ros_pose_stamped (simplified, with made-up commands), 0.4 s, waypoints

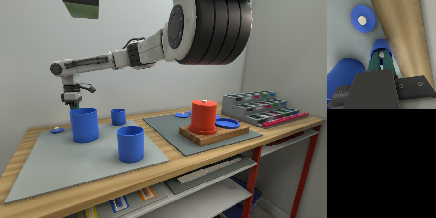R 908 292 63, 0 0 -100, 99 -15 0, 12. Base. Camera 58 180 316, 90 -34 -26, -35 -94 2
pose: {position: {x: 0.9076, y: 0.2923, z: 0.0627}, orientation: {x: -0.757, y: -0.653, z: 0.002, w: 0.000}}
gripper: {position: 0.0125}
base: {forward: 0.0000, left: 0.0000, turn_left: 0.000}

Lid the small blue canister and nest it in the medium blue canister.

pose: {position: {x: 0.9045, y: 0.3075, z: 0.1075}, orientation: {x: -0.766, y: -0.643, z: 0.002, w: 0.000}}
gripper: {position: 0.0325}
